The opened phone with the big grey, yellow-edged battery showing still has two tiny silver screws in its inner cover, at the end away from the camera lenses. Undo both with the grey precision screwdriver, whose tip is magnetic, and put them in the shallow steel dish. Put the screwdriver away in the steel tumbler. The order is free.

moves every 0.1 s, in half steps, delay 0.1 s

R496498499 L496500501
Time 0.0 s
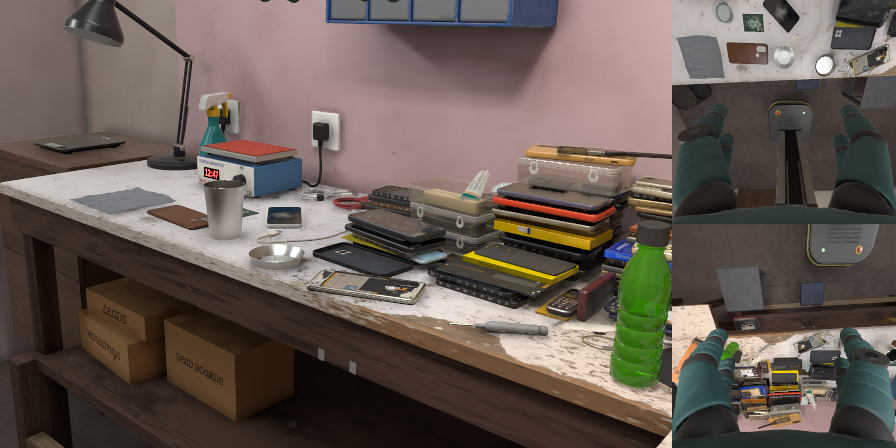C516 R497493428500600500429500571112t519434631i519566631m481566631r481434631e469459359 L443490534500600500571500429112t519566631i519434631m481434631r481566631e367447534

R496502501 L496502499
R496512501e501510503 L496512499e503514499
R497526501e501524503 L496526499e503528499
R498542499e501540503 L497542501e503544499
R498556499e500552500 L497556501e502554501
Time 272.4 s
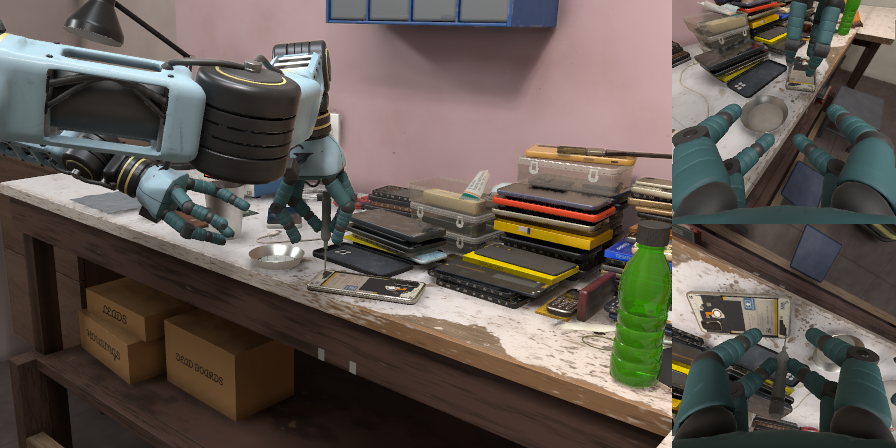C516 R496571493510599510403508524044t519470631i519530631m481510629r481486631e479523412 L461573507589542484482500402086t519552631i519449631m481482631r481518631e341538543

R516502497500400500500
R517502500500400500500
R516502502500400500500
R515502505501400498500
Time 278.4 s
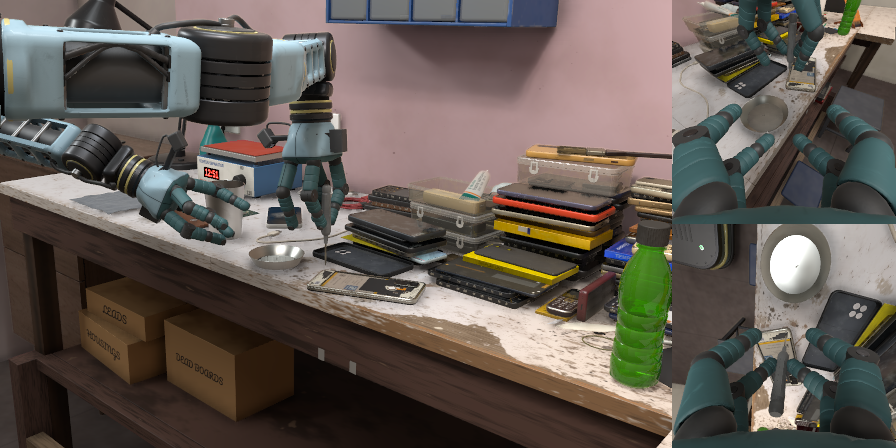C516 R494568501504599487560508579044t519470631i519530631m481510629r481486631e471514434 L461573507589542484483500402086t519552631i519449631m481482631r481518631e341539543

R523500508500652500500
R523500502500654500500
R522500497498654499500
R522500491498654499500
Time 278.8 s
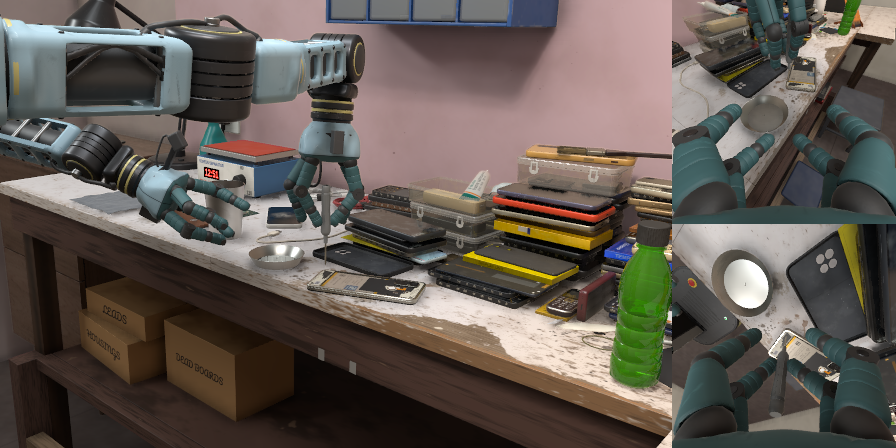C516 R497568503493599488599509511044t519470631i519530631m481510629r481486631e466514441 L461573507589542484483500402086t519552631i519449631m481482631r481518631e341539543

R520500486498654499500
R518500481500654500500
R512498479501654498500
R507498475500654500500
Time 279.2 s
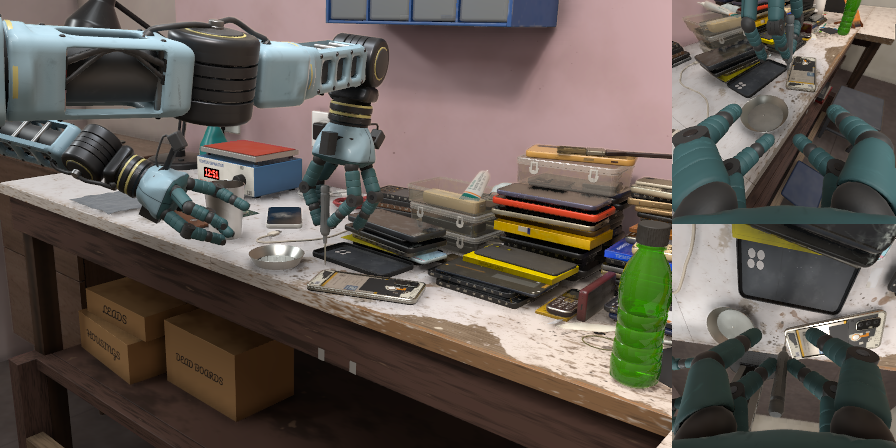C516 R501569502486599496575508434044t519470631i519530631m481510629r481486631e469515438 L461573507589542484483500402086t519552631i519449631m481482631r481518631e341539543

R501498475500654500500
R497498473499654502500
R490500475499654502500
R485500476501654503500
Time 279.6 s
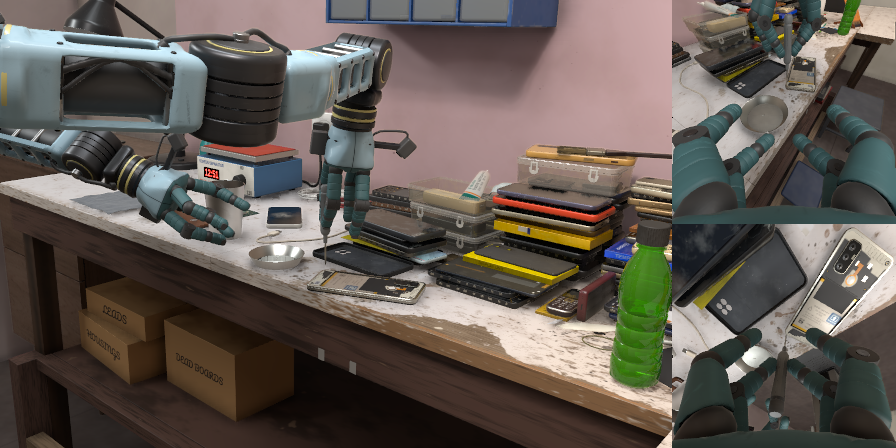C516 R502569499488599506513508401044t519470631i519530631m481510629r481486631e476517425 L461573507589542484482500402086t519552631i519449631m481482631r481518631e341538543

R481500481502654501500e515518446
R478500484502654501500
R474498489499654502500
R472498494499656502500
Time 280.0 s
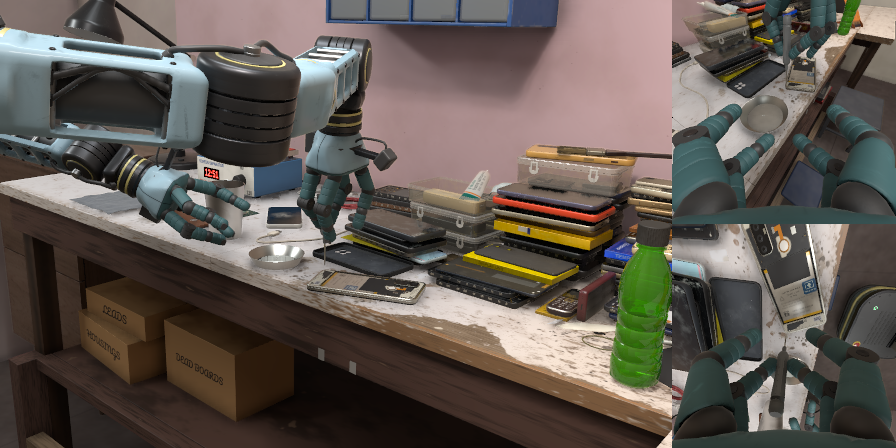C516 R500569496498599514429509430044t519470631i519530631m481510629r481486631e479520414 L461573507589542484482500402086t519552631i519449631m481482631r481518631e341538543

R470498500499656502500
R471500504499656502500
R473500511502654501500
R476500515502654501500
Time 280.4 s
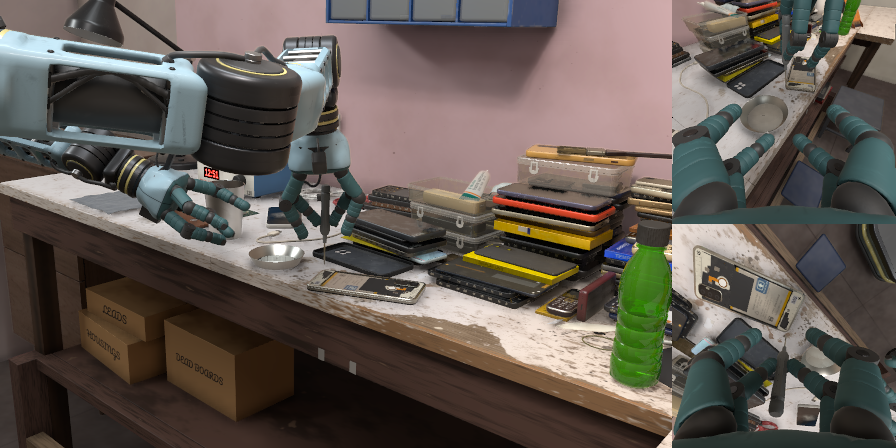C516 R496569495509599511401508506044t519470631i519530631m481510629r481486631e479521414 L461573507589542484482500402086t519552631i519449631m481482631r481518631e341538543

R478500520500654500500
R482498521499652502500
R486498521500632500500
R491498518500606500500
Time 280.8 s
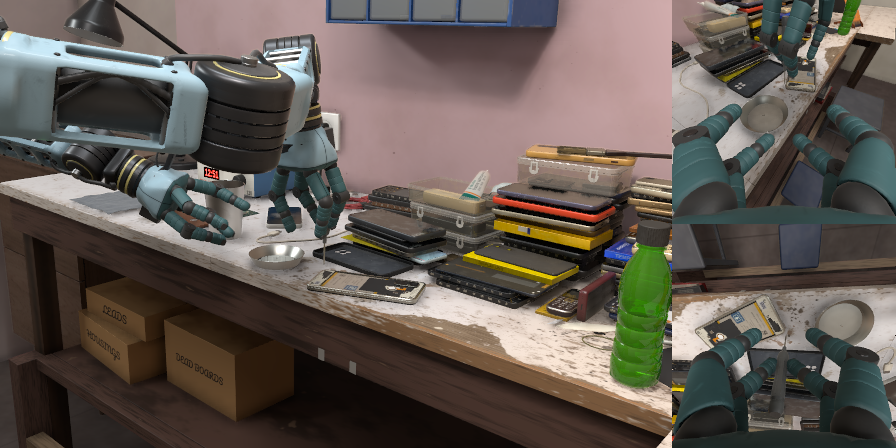C516 R493569498513599501437507577044t519470631i519530631m481510629r481486631e477522421 L461573507589542484483500402086t519552631i519449631m481482631r481518631e341538543

R494500511500566500500
R496500505500536500500
hold
R498500499
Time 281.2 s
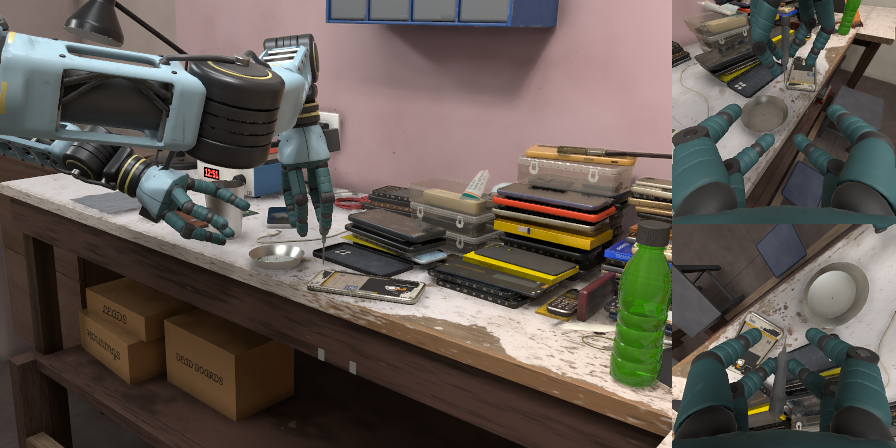C516 R492569500512599495478508597044t519470631i519530631m481510629r481486631e474522427 L461573507589542484483500402086t519552631i519449631m481482631r481518631e341538543

hold
hold
R502500490501500498500
R502500484
R503500480
